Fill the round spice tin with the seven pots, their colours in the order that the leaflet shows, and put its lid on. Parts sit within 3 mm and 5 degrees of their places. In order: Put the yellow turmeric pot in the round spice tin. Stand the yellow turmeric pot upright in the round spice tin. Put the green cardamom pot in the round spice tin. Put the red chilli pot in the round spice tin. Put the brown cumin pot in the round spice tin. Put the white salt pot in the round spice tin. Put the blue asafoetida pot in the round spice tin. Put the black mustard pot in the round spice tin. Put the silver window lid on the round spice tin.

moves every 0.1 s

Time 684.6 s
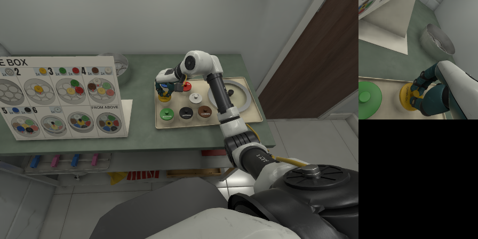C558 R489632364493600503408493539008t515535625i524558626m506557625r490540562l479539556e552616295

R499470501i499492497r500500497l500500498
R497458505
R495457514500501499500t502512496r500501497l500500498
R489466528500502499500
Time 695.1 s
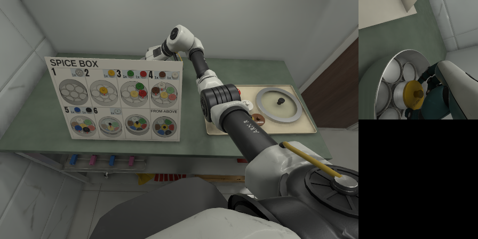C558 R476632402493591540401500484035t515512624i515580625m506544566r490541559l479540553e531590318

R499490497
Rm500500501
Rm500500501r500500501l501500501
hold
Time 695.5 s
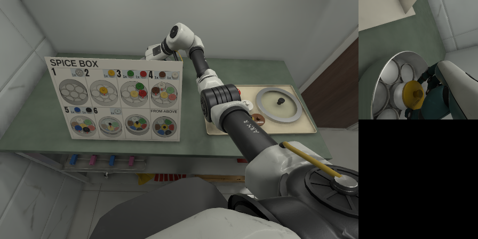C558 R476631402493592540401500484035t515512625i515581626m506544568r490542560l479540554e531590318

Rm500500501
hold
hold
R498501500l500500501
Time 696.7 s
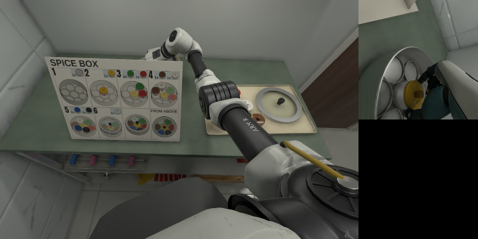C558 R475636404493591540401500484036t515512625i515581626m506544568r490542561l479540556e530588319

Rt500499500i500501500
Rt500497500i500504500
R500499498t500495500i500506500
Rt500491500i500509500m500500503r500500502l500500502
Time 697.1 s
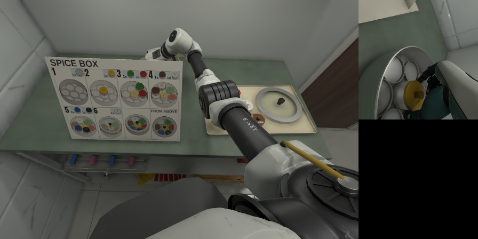C558 R475636404493591540401500484042t515508625i515586626m506544568r490542561l479540556e530587319

Rt500494500m500500504r500498503
Rm500500504r500498503
R500496498m500500503r500499503l500500502
R500488497
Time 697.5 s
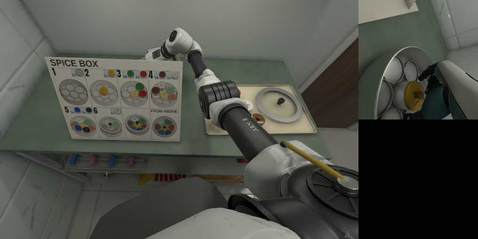C558 R475636404493591540401500484049t515503625i515591626m506543573r490540565l479540558e530587319

R500479496l500499501
R501468492r500500501
R501464489l500499501
R501474491
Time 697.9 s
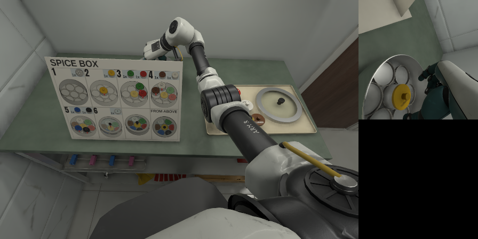C558 R475624401493591541401500484049t515503625i515591626m506543574r491540566l478539559e531590318

R500489495
hold
hold
hold
Rt500499500i501502500m500500505
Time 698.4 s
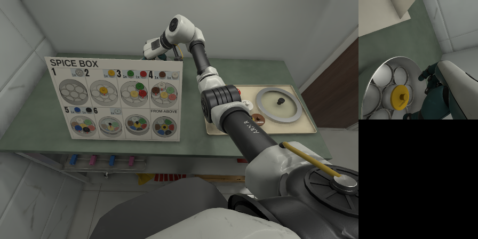C558 R475623401493591540401500484049t515503625i515591626m506543574r490540566l478539560e532590318

Rt500494500i504507500m499505523
Rt500489500i506510500m499528544
Rt500487499i506512499m500552544
Rt500491498i505508498m501555527
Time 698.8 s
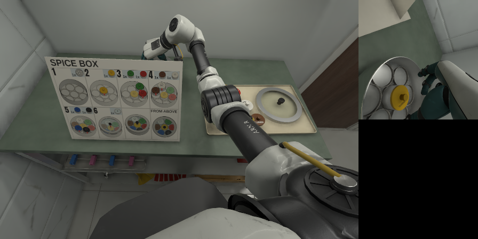C558 R475623401493591540401500484078t515492624i520602625m505567618r490540566l478539560e532590318

Rm501538508
Rm501517500
hold
Rt500504501i501500500m500499500
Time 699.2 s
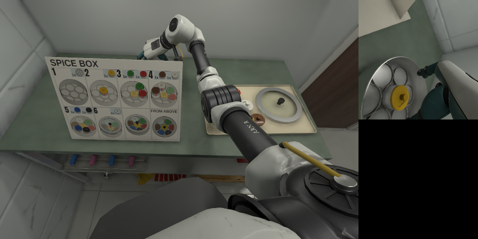C558 R475623401493591540401500484096t515488623i523602626m506605625r490540566l478539560e532590318

R506495494499500500500t500517502i501491500m500488500
R516490488497499500500
R529490479495498500500t500513500i500492499m500489500
R540494471493497501500t500510500i500492499m500488500
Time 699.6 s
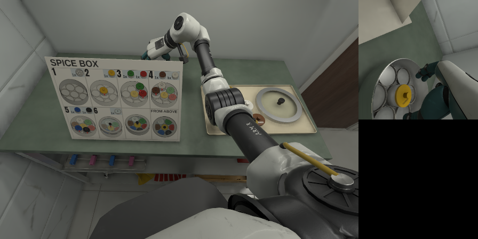C558 R481621396493593537402499483074t515504625i524592626m506594625r490540566l478539560e537593316

R545499465492497501500t500512500i500490500m500488500
R547499463492497501500t500513500i500489500m500488500
R546499462492497500500t500511500i500488500m500488500
R545499462491497500500t500509500i500488500m500488500
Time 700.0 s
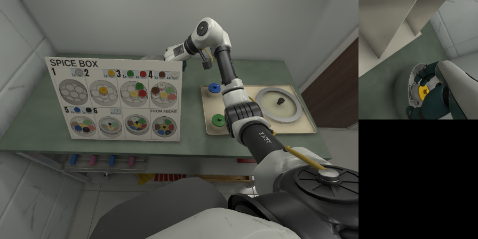C558 R499621382490596527402496479046t515518625i524579626m506579626r490540566l478539560e552601310

R544499461491497500500t500508500i500488500m500489500
R544499460491497501500t500502499i500498499m500498499r500500499l501500499
R542498459491496501500i500498500m500498500r499500500l501500500
R541498459491496500500t500501500i500498500m500498500
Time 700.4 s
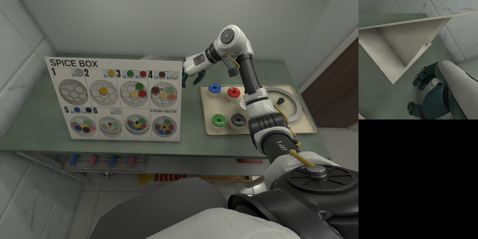C558 R516621367488598516403492475033t515523624i524571625m506571625r490540565l479539559e570603302

R541498457491496500500t500503500i500496500m500497500r500501499l500500499
R540498457491497500500t500499501i500498500r500500501l500501500
R539498456491497500500t500501500i500499500m500499500r500500501l500501500
R538499455491496500500t500503500i500498500m500498500r500500499l500500499
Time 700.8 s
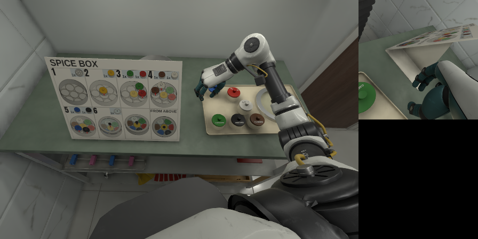C558 R532621350488599504405490472029t515524625i524568625m506568625r490540566l479540559e590599292

R535503458493496501500t500502500i500499500m500499500r500501500l500499500
R530507464495497501500r500500501
R519507476i500501500m500501500r500500501
R508503489498499500500
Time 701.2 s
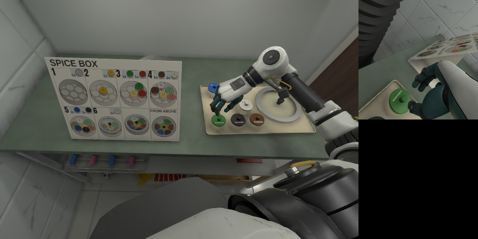C558 R544623335487599496406487469026t515526625i524567625m506567625r490540566l478539559e608585281

hold
hold
hold
hold
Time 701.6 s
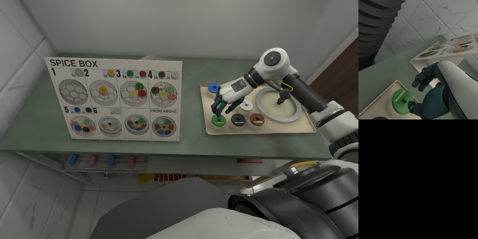C558 R545624335487599495406486468027t515526625i524567625m506568625r490540566l478539559e608584281

R499510498
R499520499t500506500i500495500m500495500
R499523499
R499515500t500506500i500495500m500495500
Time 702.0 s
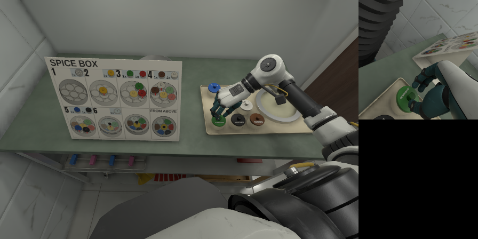C558 R545630335487599495406486468019t515530625i524564625m506564625r490540566l478539559e606589280

R499508499t500505500i500495500m500495500
Rt500505500i500495500m500495500
R500500499t500505500i500495500m500495500
Rt500500499m500495500
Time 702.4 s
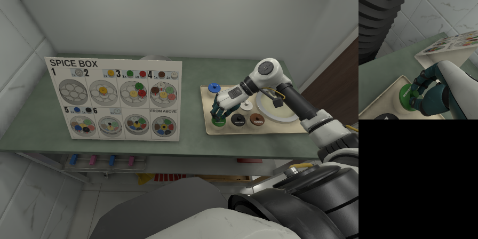C558 R545632335487599495406486468010t515534625i524559626m506559626r490540566l478539559e605591279

Rt500504498i499498499m500499499
Rt500509497i499496498m500497498r500500498l501501499
Rt501514496i499495498m500496497r500500497l501500497
R499499499
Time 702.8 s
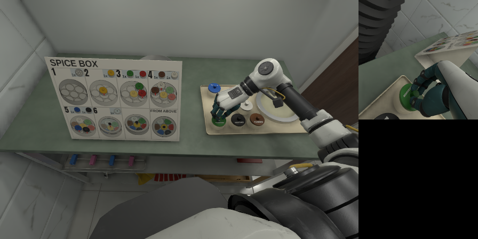C558 R545633335487599495406486468008t515535624i524558625m506558625r490540565l479539558e605591279

Rt501511497m500495498r500500497l501500497
Ri499494498r500500497
R499496499l501501498
R499485499r500500497l500500498
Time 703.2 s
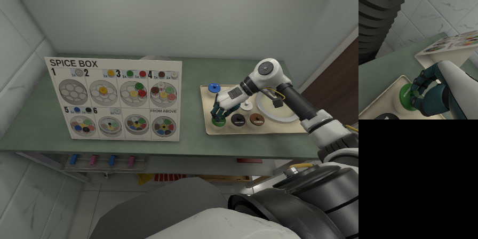C558 R545632335487599495406486468008t515536624i524558625m506559625r490540561l479539555e605591279

R499471501501501500500
R496458508501503500500r500501497l500500498
R492454517500507500500
R485465533500513500500
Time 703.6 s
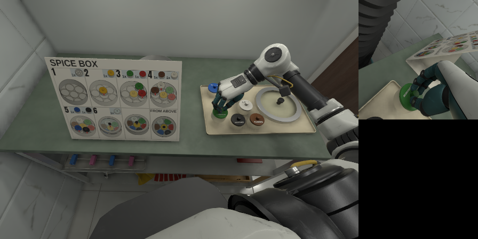C558 R543619338487599497405486472008t515536624i524558625m507559625r490541558l479540553e607585283

R479480546500517500500r499501498l500501499
R475492552500519500500
R472496553500521500500
R471498551500522500500
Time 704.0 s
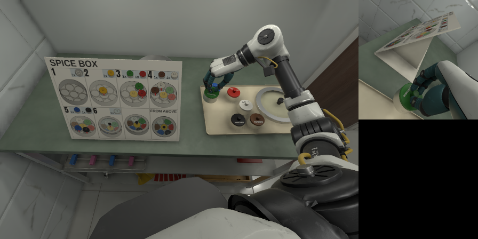C558 R535614357486599499401486497008t515536624i524558625m507559625r490542557l479540552e591595295

R469498550501521500500r500501499l500501499
R468498548501521500500
R466499547501521499500
R464499546501522499500
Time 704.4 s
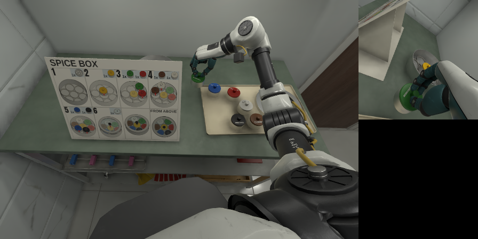C558 R522614377487599502404486525008t515536624i524558625m507559625r490542556l478541551e574598305

R462499545502522500500
R461498544502521500500
R460498542501521500500
R457498540501521499500
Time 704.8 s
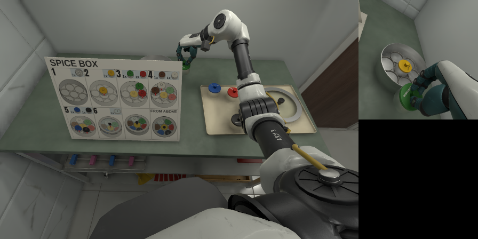C558 R507614395488599506415487551008t515536624i524558625m507559625r490542556l478541551e557596313

R456499539501521499500
R454499538502521500500
R454500536502521500500
R455502532502520500500t502511497i498494498m499494497r500501500
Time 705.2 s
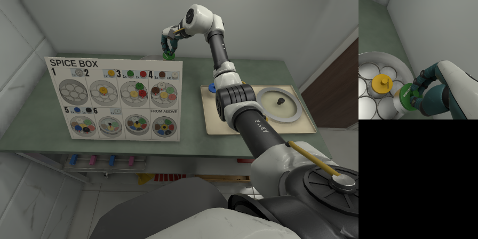C558 R490614411490599509433487573008t515536624i524558625m507559625r490542556l478541551e540589319

R461503527501517499500
R476503515501510499500
R491500505
R500500499
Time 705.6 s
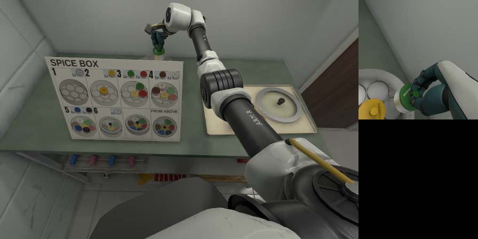C558 R480615419493599511445487583007t516536625i524558625m506558625r490543556l478541551e530580322

hold
R500499498501500500500
R499499498
hold
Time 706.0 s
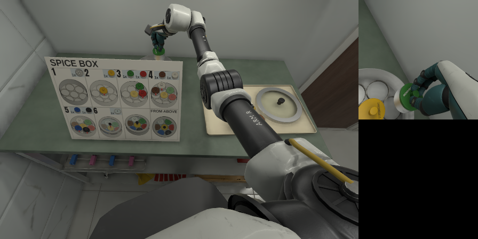C558 R480615419493599512445486582007t516536625i524558625m506558625r490543556l478541551e530581322

R500499498
R501500498
R501507498498500500500
R500516499495500499500
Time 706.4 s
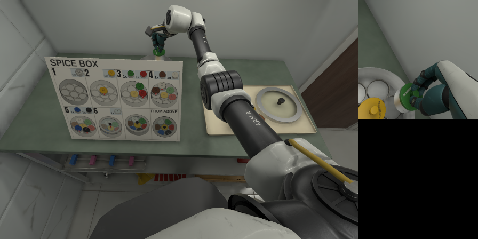C558 R480617419493599511445487583007t516536625i524558625m506558625r490543556l478541551e530581322

R500524499494500499500t501511496m500496498
R500529498
R500527498
R500520498
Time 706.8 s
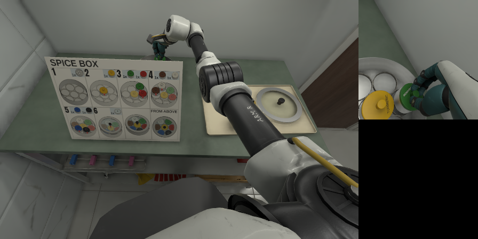C558 R480629419493600505445492583007t516536624i524558625m506558625r490543556l478541551e528575324

R500511498
R500506497
R500502497t500505498i499497499m500498499
R500498497t500500501i500499500m500499500
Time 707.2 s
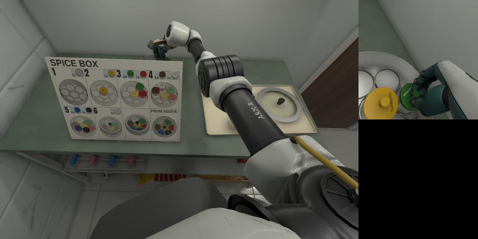C558 R480632419493600506445492583008t516535624i524558625m506558624r490543556l478541551e528571325

Rt500498500i500502500m500502500
Rt500497500i500505500m500505500
Rt500497499
hold
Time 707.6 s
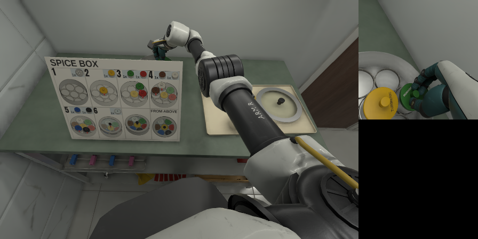C558 R480633419493600505445492583014t516532624i524562625m506560624r490543556l478541551e528571325

Rm500504501
R500496498m500504501
R500485498m500504501
R502473497t500496500i500504500m500509501r500499502l500499501
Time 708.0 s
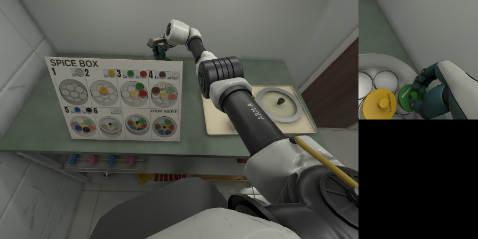C558 R480629419493600506445491583018t516531624i524564625m506564625r490543556l478541551e528572325

R512472491500498500500m500505501r500500504l501497503
R522479485500497500500r500498506l501498505
R529486481500495500500t500498500r500499503
R536489478500494500500r500497504
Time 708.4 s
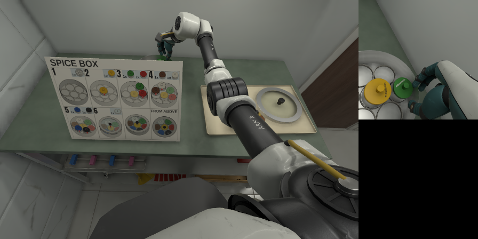C558 R489622414493600506441491580026t515527624i524567625m506568625r490541561l479539556e535586321

R544494474499492499500r500498503l500501503
R549498472499491499500m501499500r500499503l500500504
R550499472500491500500r500500502l500500503
R550499471500491500500
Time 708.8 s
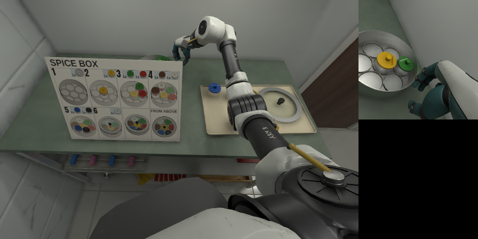C558 R508622403493600506432491573026t515526624i524567625m507567625r490540565l478539559e552596314

R550498472499491500500r500501501
R551498472499490499500
R550498472500491500500
R551498471500491500500
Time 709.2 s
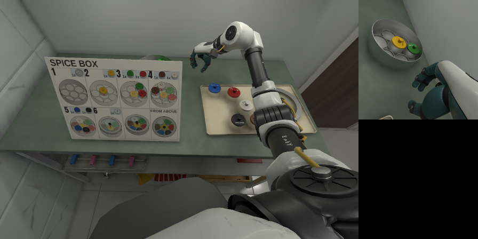C558 R528622392493600505424492564026t515526624i524567625m507567625r490540566l478539559e571598307

R551498472500491500500
R551498473500491499500
R550499472500491499500
R550499472499491500500
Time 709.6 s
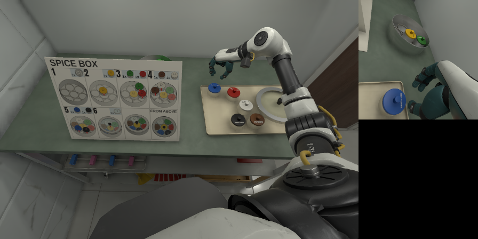C558 R548622381494600504416493554026t515526624i524567625m507567625r490540566l478539559e590594297

R549500472499491500500
R546502475500492500500
R539505478500494499500
R524504486500496499500
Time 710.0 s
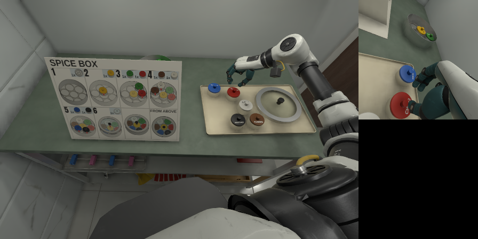C558 R565623373494600504411493545026t515526624i524567625m507567625r490540566l478539559e604584288

R509501494
R500499498
hold
hold
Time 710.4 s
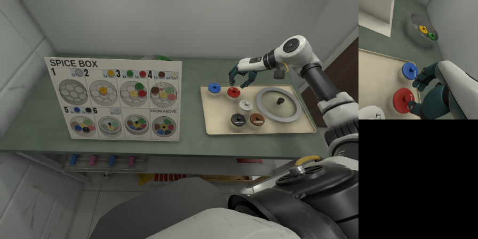C558 R566624372494600504411493544026t515526624i524567625m507567625r490540566l478539559e606582286

R500510499
R500520499t500504500i500495500m500495500
R499522498
R499514499500500500500i500495500m500495500
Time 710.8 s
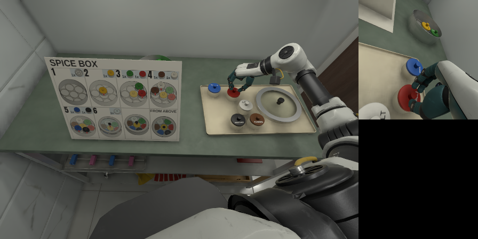C558 R566631372494600503411493544018t515530624i524563626m507563625r490540566l478539559e604586286

R499508499t500503501i500494500m500494500
R499503499t500503501i500495500m500495500
Rt500504500i500494500m500494500
R500499499t499506500i500494500m500500499
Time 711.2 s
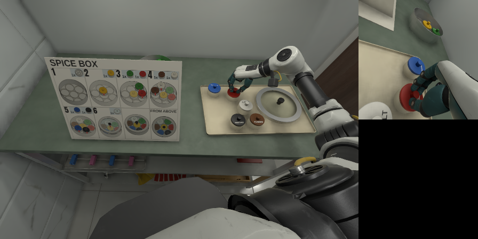C558 R566633372494600503411493545011t516532625i524558626m507558626r490540566l478539559e603587286

Rt499502500i500496500
Rt500506498i499498498m499496498
Rt501509497i499496498m499493498r500500498l501500498
R499499499t501511497i499495498m499492498r500500497
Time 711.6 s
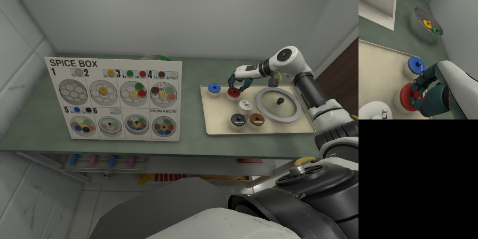C558 R566633372494600503411493545008t515534624i524557626m506558625r490540565l479539558e603587286

Rt501508497i499496498m500495498l501500497
Rm500495498r500500497
R499496498r500500497l500500498
R499485498i499497499l500500498
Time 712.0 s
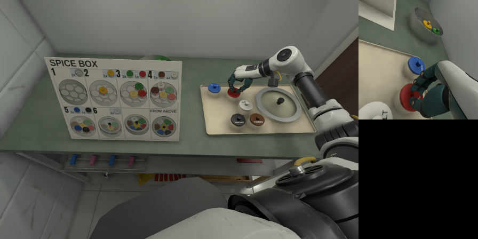C558 R566632372494600503411493545008t516534624i524556625m506557625r490540561l479539556e603587286

R498470499r500500497l500500498
R492457503
R482453507500501500500t500509498i499496499r500501497l500501498
R467464514500502500500t500510498i499495499m500495498l500501498
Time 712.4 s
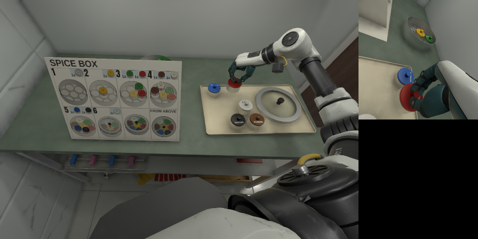C558 R562617374494600503411493545008t516534624i524557625m506557625r490541558l479540553e604583289

R454480520500502500500t500511497m500494498
R446492524500502501500t500512496i499495498r499501499l500501498
R445495525500503500500
R446497524500503500500r500501499l500501499
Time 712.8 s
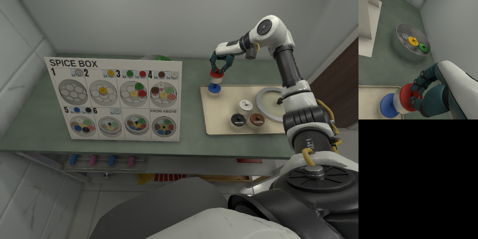C558 R541614383494600503413493548008t516534624i524557625m506558626r490542557l478541551e588591301

R446497523501503500500t500511497r500501499
R446498522501503500500
R447497523501503500500
R447497524
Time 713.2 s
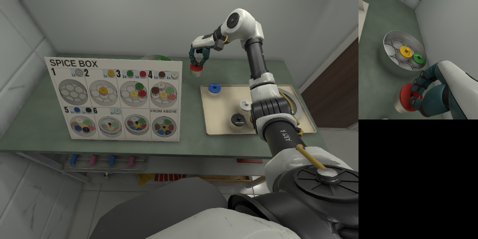C558 R520614393494600503415493552008t516534624i524556625m506558626r490542556l478542551e568594311

R447497524501502500500
R446498523501503500500
R447498522501503500500
R452501521501503500500
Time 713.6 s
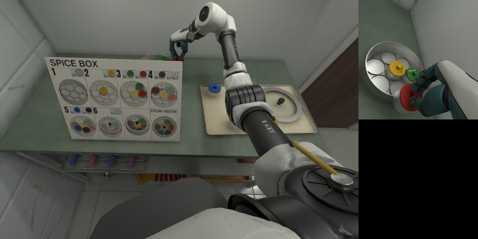C558 R499614403494600503416493554008t516534624i524556625m506558626r490542556l478542551e549590318

R458502518
R475502511501502500500
hold
hold
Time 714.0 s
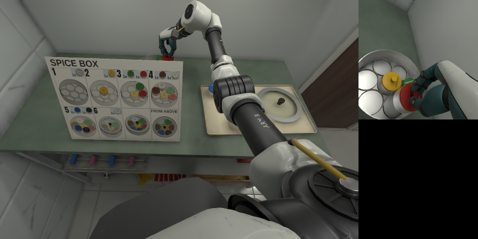C558 R491616407494600504417493556008t516534624i524556625m506558626r490542556l478542551e540584321

hold
hold
R500511500
R500524501
